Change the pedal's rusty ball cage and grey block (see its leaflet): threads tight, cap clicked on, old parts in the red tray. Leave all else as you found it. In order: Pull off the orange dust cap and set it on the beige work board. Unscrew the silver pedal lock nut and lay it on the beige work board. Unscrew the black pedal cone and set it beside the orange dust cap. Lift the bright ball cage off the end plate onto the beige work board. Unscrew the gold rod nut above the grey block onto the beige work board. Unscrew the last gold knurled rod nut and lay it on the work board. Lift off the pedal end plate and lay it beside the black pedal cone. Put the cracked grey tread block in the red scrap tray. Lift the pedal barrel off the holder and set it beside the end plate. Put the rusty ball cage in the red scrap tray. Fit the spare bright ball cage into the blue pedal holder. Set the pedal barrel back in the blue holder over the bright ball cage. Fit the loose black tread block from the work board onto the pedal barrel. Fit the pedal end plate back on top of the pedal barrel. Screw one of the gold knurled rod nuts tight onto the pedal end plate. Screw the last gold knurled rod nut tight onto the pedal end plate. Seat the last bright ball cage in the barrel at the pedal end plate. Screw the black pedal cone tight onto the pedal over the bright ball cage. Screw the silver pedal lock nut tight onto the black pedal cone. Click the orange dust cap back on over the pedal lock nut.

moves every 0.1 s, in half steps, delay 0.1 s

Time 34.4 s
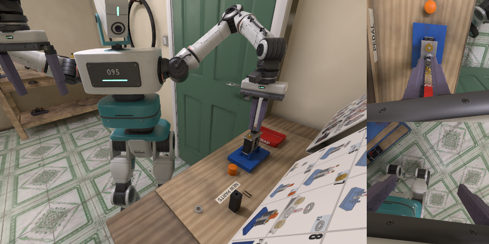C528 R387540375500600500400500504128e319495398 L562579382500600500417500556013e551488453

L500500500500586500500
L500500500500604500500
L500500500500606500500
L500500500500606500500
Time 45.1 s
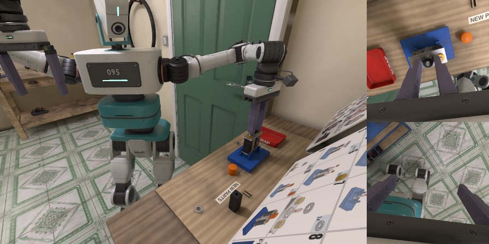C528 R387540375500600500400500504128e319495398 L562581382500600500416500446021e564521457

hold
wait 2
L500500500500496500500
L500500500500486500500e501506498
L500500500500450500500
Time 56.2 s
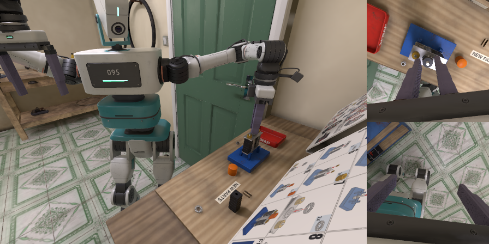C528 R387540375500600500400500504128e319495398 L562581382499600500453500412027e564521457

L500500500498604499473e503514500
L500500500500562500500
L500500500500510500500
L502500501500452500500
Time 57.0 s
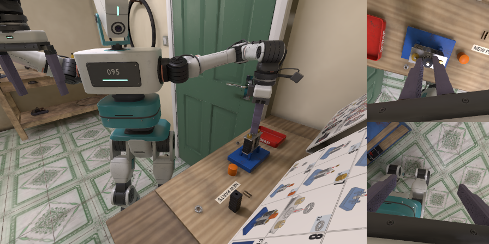C528 R387540375500600500400500504128e319495398 L562581382500600500479500402020e564520457

L500500500500390500500e498494499
L500500500500390500500
L500500500500388500500
L500500500500388500500
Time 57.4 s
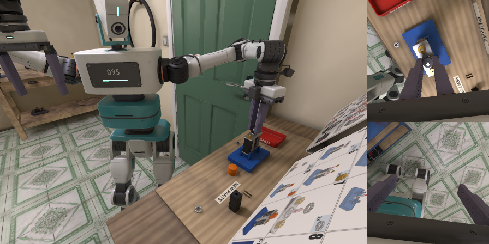C528 R387540375500600500400500504128e319495398 L562581382500600500558500419020e564518457

L500500500500390500500
L500500500500390500500e499494502
L500500500500390500500
L500500500500390500500
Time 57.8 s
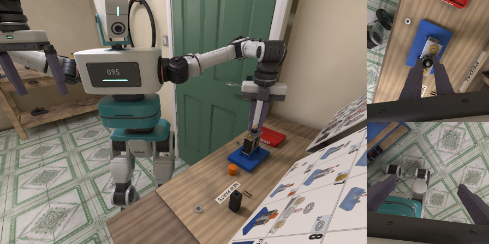C528 R387540375500600500400500504128e319495398 L562581382500600500599500488020e563516457

L500500500500390500500
L500500500500390500500
L500500500500388500500
L500500500500388500500e496490502
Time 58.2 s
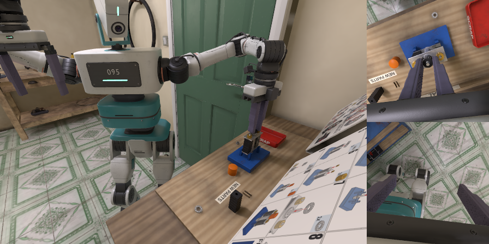C528 R387540375500600500400500504128e319495398 L562581382500600500575500566020e562512457

L500500500500390500500
L500500500500390500500
L500500500500390500500
L500500500500390500500
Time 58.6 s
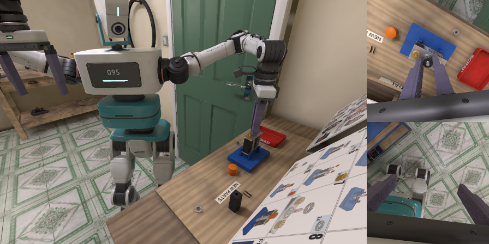C528 R387540375500600500400500504128e319495398 L562580382500600500502500600020e561509457

L500500500500390500500
L500500500500390500500
L500500500500398500510e494484498
L500500500500438500506
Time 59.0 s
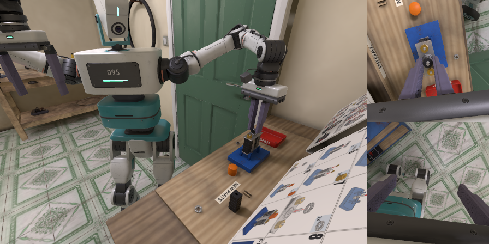C528 R387540375500600500400500504128e319495398 L562580382500600500429500571020e559504457

L500500500500490500500
L500500500500546500500
L500500500500590500500
L500500500500608500500
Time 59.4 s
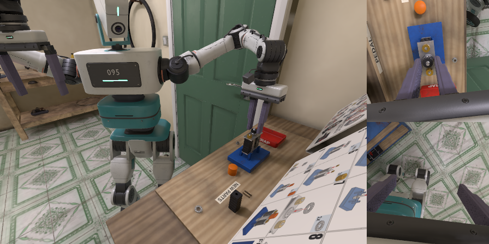C528 R387540375500600500400500504128e319495398 L562580382500600500450500586026e560506457

L500500500500610500500
L500500500500610500500
L500500500500610500500
L500500500500610500500
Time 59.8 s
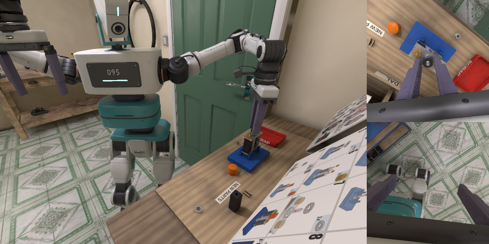C528 R387540375500600500400500504128e319495398 L562580382500600500530500595026e561510457

L500500500500610500500
L500500500500610500500
L500500500500612500500e507522498
L500500500501612498500
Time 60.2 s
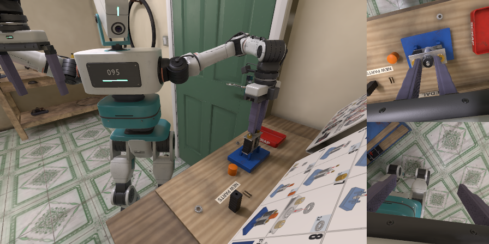C528 R387540375500600500400500504128e319495398 L562580382499600500591501542026e562514458

L500500500501610498500
L500500500500610500500
L500500500500610500500
L500500500500610500500
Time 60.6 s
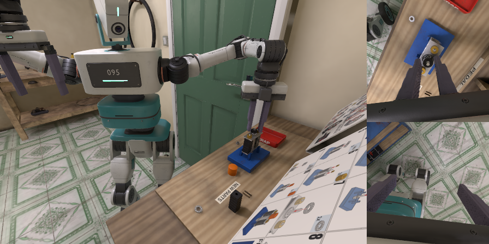C528 R387540375500600500400500504128e319495398 L562580382500600500592500461026e563517457

L500500500500610500500
L500500500500610500500
L500500500500610500500e504514498
L500500500500610500500
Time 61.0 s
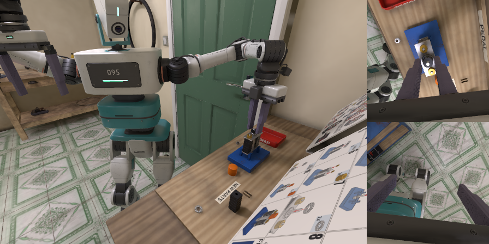C528 R387540375500600500400500504128e319495398 L562580382500600500533500406026e564519457

L500500500500610500500
L500500500500612500500
L500502500500612500500
L500502500500610500500e503516503
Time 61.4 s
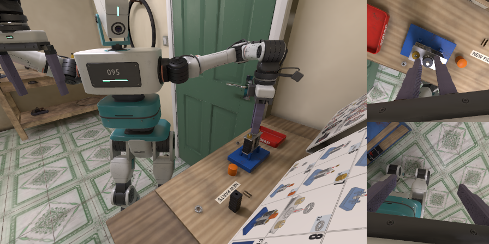C528 R387540375500600500400500504128e319495398 L562580382500600500452500412026e564521457

L500500500500602500473
L500498500500562500500
L500500500500518500500
L500500500
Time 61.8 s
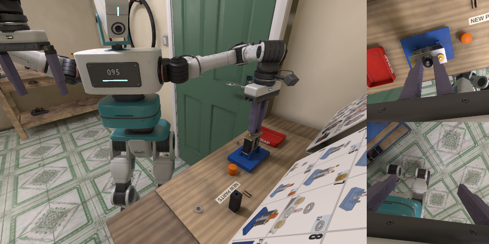C528 R387540375500600500400500504128e319495398 L562580382500600500417500444020e565523456

hold
L500500500500498500500
hold
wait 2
L500500500500454500500
